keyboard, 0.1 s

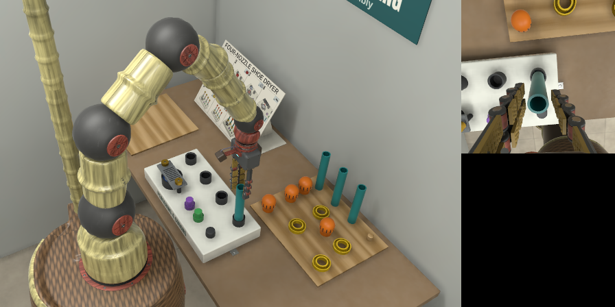R 79 1178 1095, -1 100 -1, 47 0 -88, 40. Base. Camera 2144, 3 69 73, 100 -4 0

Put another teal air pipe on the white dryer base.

> r9 w1
